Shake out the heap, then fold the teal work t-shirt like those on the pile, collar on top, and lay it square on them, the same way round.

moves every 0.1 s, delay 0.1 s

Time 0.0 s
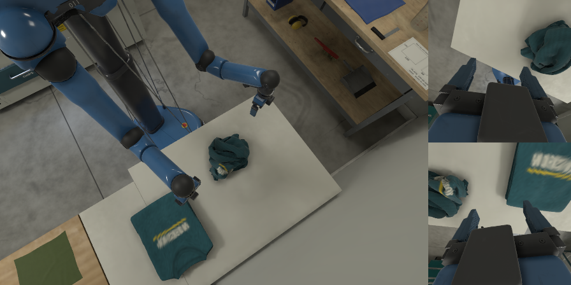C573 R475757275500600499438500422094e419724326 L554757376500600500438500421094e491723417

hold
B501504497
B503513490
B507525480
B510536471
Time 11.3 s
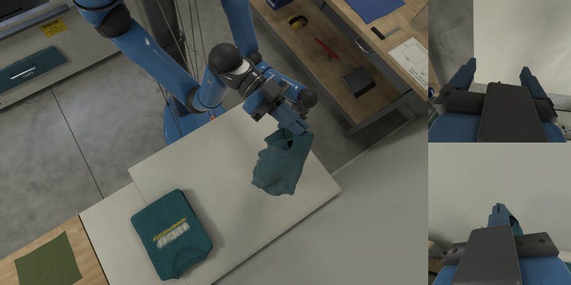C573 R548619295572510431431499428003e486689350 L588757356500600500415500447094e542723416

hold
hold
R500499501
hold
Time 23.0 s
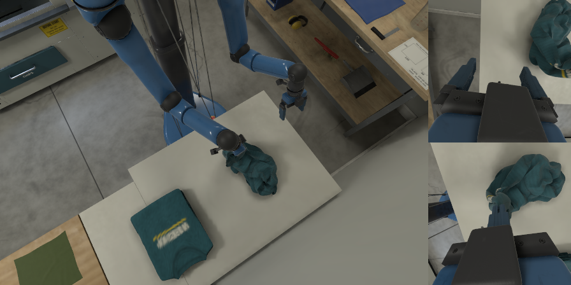C573 R529762330528595516552500415002e453728371 L591756366515595471411500454094e531733435

R484537523496500507500 L492520510508498504500
R483537523495500507500 L492519510508498504500
R483537523495500508500 L491518510508498505500
R483536523495500508500 L491517510508498505500
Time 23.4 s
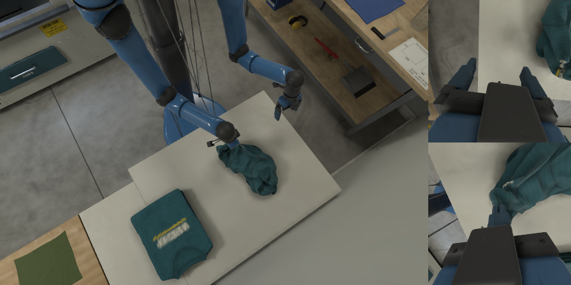C573 R522777339518598510552500414002e447731378 L587764370510598482413500451094e530733436

R483535524495500508500 L492517509508498505500
R482535524495500509500 L493516509508498505500
R482535525496500507500 L494514508507499504500
R483533525497500505500 L495512507506499503500
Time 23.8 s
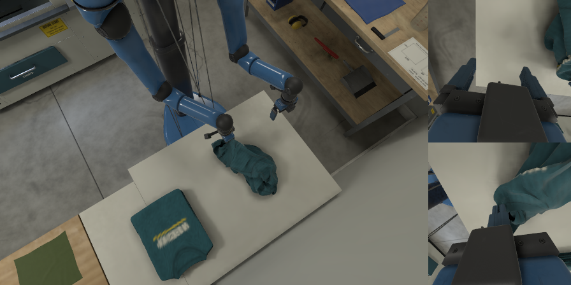C573 R515793349505600503552500414002e442734386 L584772374503600494414499449094e530733435

R486525521 L497509505
R490517516 L498505503
R494509509 L499502501
hold
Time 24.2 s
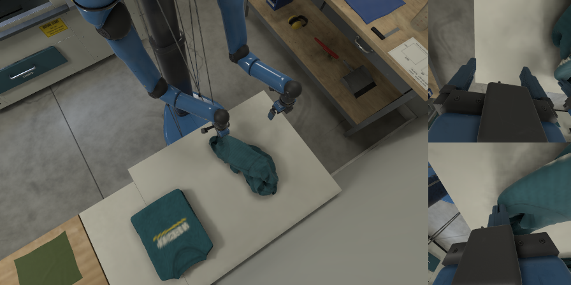C573 R509805358500600500552500414002e436736390 L582776377500600500415500448094e530733435

L500500500
hold
hold
hold
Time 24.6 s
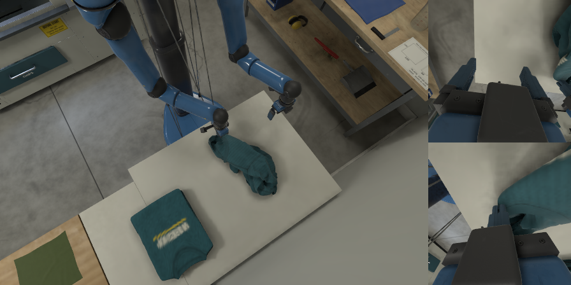C573 R508805359501600500552500414002e435736391 L582776377500600500415500448094e530733435

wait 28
R500500500500500500540
R500500500500500500540
R500500500500499500540
R500499500500499500540
R500499500500500500540
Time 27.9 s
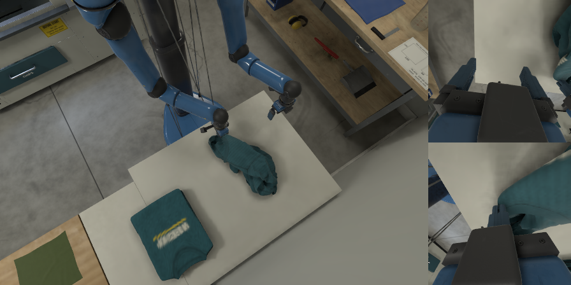C573 R508805359501600500552500415004e435736391 L582776377500600500415500448094e530733435

R500500500500500500532
hold
hold
hold
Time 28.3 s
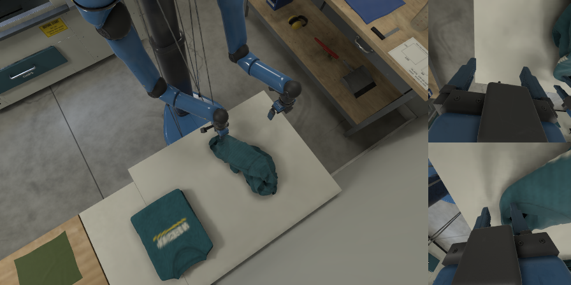C573 R508805359501600500552500415050e435736391 L582776377500600500415500448094e530733435

hold
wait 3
R499491501500502500500 L499500493499499499460
R497480502500503500500 L499500485497498498460
R493469502500505501500 L497499481496497498460
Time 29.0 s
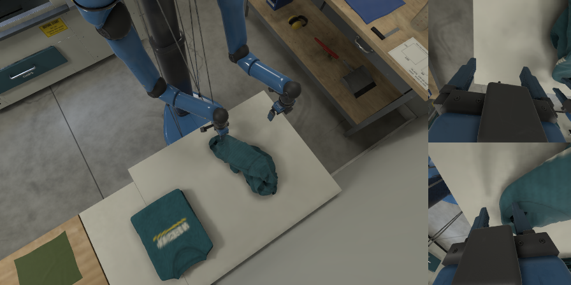C573 R508801359501600500550500413050e434736391 L582776373502600498415500447093e530733434

R490463502500507500500 L495499481497496498500
R489471501500511499500 L491500481497495497471
R488484501500514499500 L489500481497494497500
R487491500500516498500 L487500482497493497500
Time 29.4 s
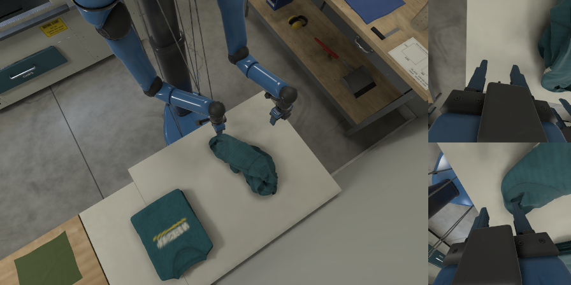C573 R504789360502600500538499408050e431736393 L579776366505600494419501441050e530733432

R486493499500516498500 L487501481497492497500
R485493497500516498500 L485502480497492498500
R483493496500516497500 L484502478497493498500
R481494496499516497500 L483503477498493497500
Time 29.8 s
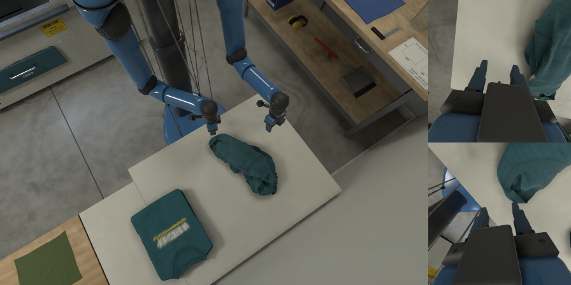C573 R496786359506600499511498401050e423737396 L572777356511599490428501431050e527732430

R480495495499516498500 L481503476498493497500
R478495494500516498500 L479504474497493498500
R476495493500516498500 L479504472497493498500
R474496492500516498500 L478505470498493497500
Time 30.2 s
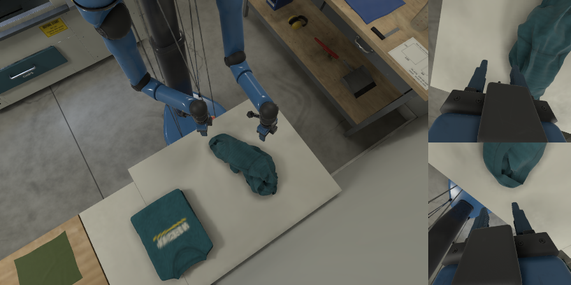C573 R486783356509600496486498401050e415737401 L563779344516598488436501423050e525731424

R473497492499516497500 L477505469498493497500
R472497491499515497500 L475505468497493498500
R470497490500515498500 L474506467497493498500
R470498490500515498500 L473506466497493497500
